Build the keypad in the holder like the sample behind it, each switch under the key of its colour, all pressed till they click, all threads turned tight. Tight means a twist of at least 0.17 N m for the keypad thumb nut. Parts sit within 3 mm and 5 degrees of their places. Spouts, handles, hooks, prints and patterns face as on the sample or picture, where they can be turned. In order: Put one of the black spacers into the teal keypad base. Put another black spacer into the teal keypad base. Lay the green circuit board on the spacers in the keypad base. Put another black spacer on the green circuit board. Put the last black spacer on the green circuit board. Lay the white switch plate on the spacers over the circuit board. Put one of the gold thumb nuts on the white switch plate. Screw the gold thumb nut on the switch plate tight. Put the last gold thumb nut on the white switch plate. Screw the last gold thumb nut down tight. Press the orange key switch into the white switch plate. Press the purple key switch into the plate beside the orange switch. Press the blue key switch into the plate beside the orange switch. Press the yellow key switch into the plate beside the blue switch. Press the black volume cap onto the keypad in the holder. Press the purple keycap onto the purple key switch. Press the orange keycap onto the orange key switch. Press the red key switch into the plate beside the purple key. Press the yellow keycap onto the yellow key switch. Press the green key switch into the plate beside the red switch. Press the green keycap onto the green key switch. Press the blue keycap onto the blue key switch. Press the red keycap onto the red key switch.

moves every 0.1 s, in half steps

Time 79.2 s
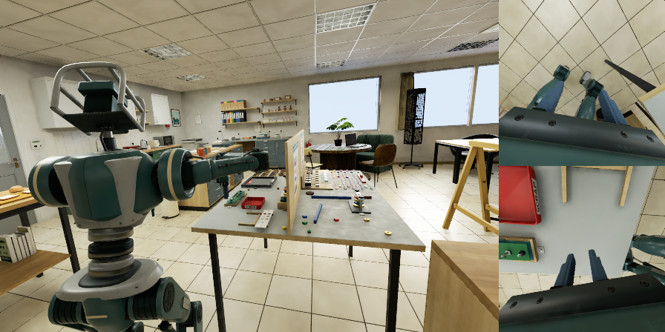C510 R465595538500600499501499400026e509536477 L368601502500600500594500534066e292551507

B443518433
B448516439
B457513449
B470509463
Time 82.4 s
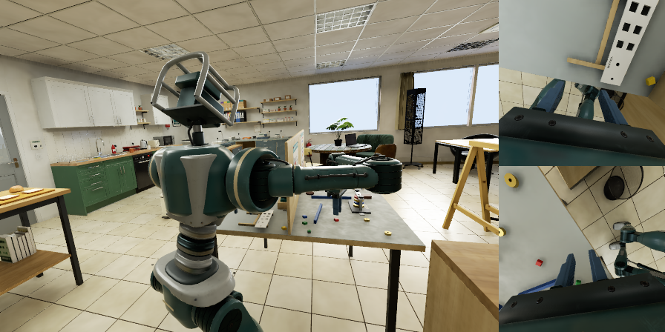C510 R589595468500600499440499420026e585536391 L491601498500600500596500470066e431551545

B558482504
R500500500 B552484503
B544486503
B535489503
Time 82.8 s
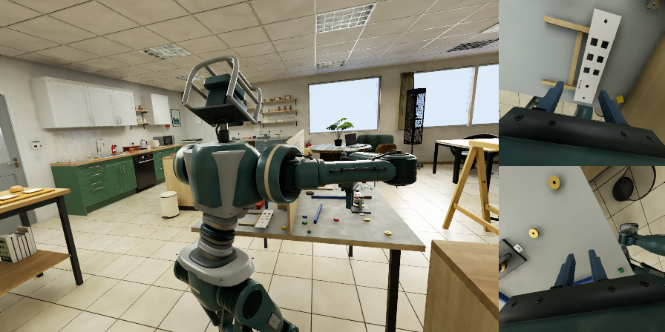C510 R605595480500600499441499419026e605536405 L507601510500600500596500471066e449551558

B527491502
B517494501
hold
hold
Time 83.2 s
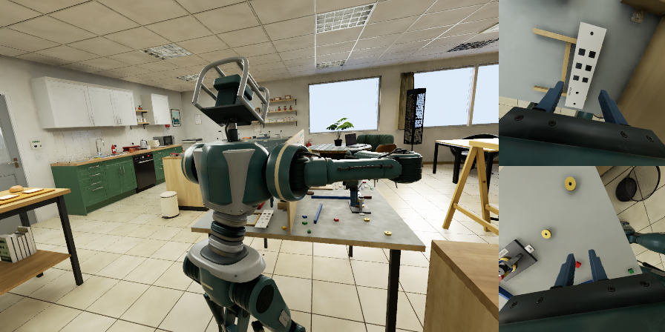C510 R613595485500600499441499419026e612536411 L513601514500600500596500472066e455551563

hold
L497516494 B501500500
L497534492
L494542489
